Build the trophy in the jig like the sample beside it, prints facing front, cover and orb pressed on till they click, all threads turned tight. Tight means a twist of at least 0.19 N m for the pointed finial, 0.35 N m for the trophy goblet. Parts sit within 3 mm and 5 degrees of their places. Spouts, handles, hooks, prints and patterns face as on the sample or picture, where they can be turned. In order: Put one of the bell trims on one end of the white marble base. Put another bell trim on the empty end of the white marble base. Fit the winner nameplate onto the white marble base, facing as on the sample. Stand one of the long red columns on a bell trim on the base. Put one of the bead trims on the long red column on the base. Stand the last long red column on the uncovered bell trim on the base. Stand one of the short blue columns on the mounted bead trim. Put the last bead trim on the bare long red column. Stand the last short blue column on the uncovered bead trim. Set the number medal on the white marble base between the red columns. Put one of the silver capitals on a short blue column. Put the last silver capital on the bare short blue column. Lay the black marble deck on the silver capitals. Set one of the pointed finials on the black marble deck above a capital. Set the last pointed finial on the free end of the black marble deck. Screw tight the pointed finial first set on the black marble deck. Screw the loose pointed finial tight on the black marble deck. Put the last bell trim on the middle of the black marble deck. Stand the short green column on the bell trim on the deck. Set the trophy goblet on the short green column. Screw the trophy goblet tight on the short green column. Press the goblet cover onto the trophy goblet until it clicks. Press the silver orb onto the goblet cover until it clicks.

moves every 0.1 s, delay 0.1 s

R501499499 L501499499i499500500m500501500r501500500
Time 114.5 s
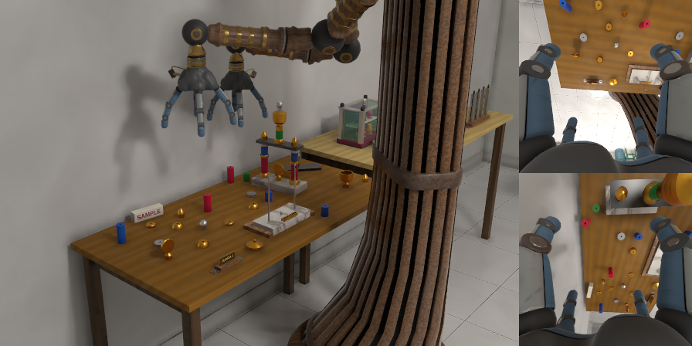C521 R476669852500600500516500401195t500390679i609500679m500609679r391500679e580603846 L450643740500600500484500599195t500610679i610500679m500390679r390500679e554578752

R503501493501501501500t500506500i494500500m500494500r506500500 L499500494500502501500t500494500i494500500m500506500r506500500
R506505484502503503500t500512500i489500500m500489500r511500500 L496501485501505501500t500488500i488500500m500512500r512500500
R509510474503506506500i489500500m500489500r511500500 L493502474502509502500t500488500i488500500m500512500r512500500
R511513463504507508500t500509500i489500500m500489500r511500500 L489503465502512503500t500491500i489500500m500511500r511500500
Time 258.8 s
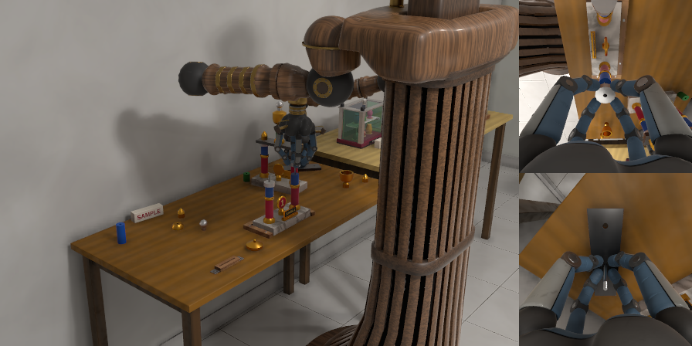C521 R540742913500600500443500418020t500480678i519500678m500520679r480500678e628637867 L531695790498600500400498492035t500527679i527500679m500472678r473500679e451605727

L500508498e501503501
Rt500502500i497500499m500497499r502500499 L500510498500500500500e501505501
R500499499t500503499i496500498m500496498r504500498 L500512499
L500512499
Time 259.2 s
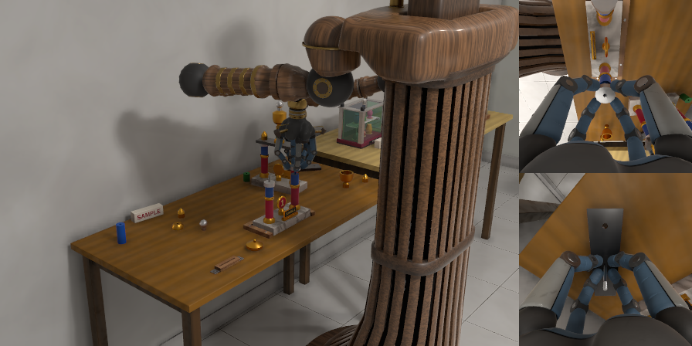C521 R540742913500600500443500418019t500480678i518500678m500519678r481500678e628637867 L530699790498600500400498492035t500527679i527500679m500472679r473500679e452606727

Rt500499501i502500501m500502501r499500501 L500509498
L500506498
hold
hold
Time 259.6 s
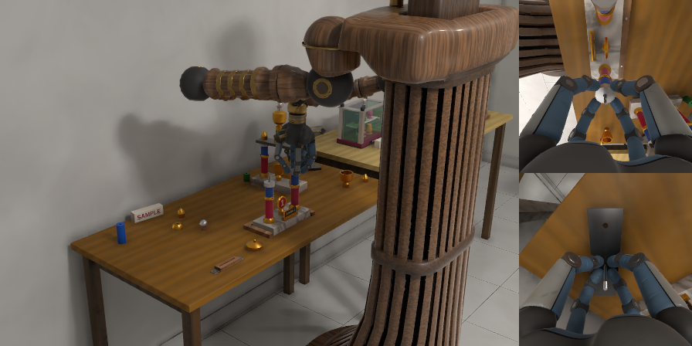C521 R540742913500600500443500418018t500481678i519500678m500519678r481500678e628638867 L530703790498600500400498492035t500527679i527500679m500472679r473500679e452609727

Rt500498501
hold
Rt500502500i498500500m500498500r502500500
Rt500504500i496500500m500495500r504500500
Ri495500500
Rt500505500i495500500m500495500r505500500
Rt500504500i495500500m500495500r505500500
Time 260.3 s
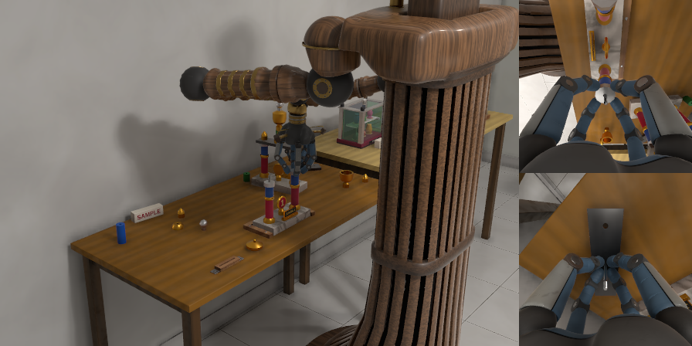C521 R540742913500600500443500418012t500484679i516500679m500516679r483500679e628637867 L530703790498600500400498492035t500527679i527500679m500472679r473500679e452609727

Rt500504500i495500500m500495500r505500500
Rt500505500i495500500m500495500r505500500
Rt500501500i494500500m500494500r506500500
Ri493500499m500493499r507500499
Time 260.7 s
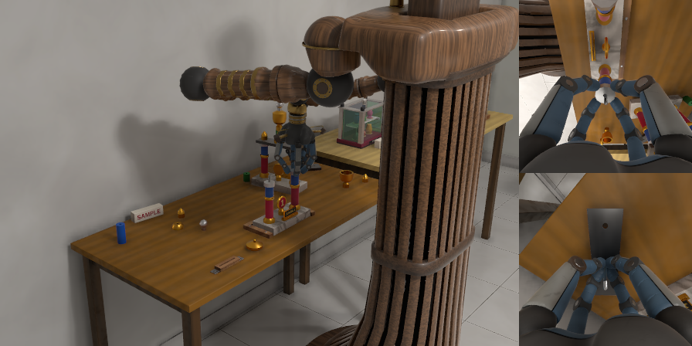C521 R540742913500600500443500418005t500487679i513500679m500512680r487500679e628637867 L530703790498600500400498492035t500527679i527500679m500472679r473500679e452609727

Rt500506496i492500495m500492495r508500495
Rt500515492i481500487m500481487r519500487
Rt500522486i470500477m500471478r529500478
Rt500523485i468500476m500469476r531500476
